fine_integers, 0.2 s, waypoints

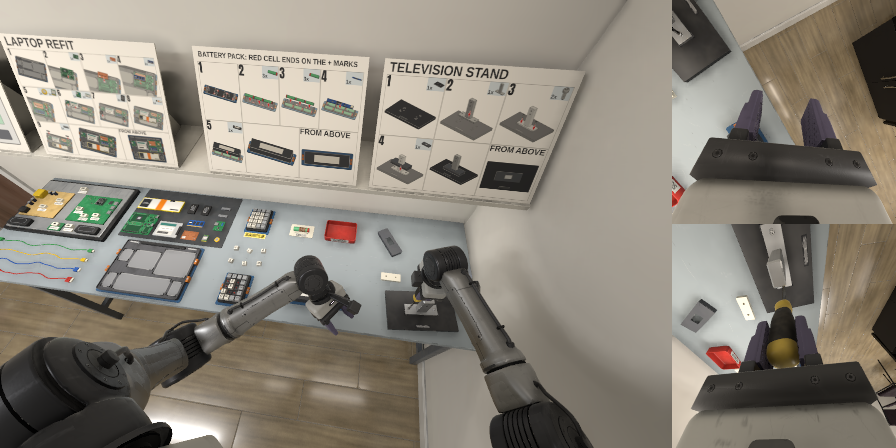R 571 24 194, -1 0 -100, -82 -58 1, 29. L 360 155 182, -5 -57 -82, -100 9 0, 50. Base. Head 40 56. Camera 215 46 912, 43 36 -83, 64 -77 0
57141,2366,19424,27840,-14442,-154,2869,35990,15529,18167,17782,-19417,5619,4957,0,0,0,6973,9760

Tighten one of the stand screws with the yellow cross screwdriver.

57135,2369,19224,23057,-21254,-45,30,35968,15502,18178,17780,-19416,5621,4957,9,-3,1,6962,9759
